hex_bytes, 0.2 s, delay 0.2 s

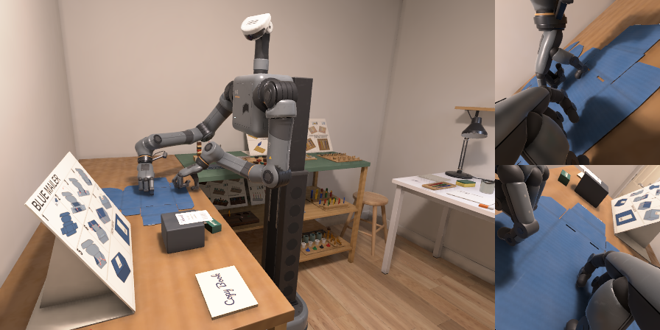R -422 451 1165, -1 100 1, 28 1 -96, 28, tips 18 16 107, 27 77 108, 6 44 75, -13 40 66. L -268 439 1194, -10 99 -3, 95 10 28, 28, tips 17 -16 108, 27 -77 109, 6 -44 75, -13 -40 67. Base. Camera 452, 1 25 97, 100 -4 0

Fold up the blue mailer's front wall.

800800800800800800B298008008008007FF80C8008008008008008007FC7FB813800800800B66800800800800800800800800800800800800800800800
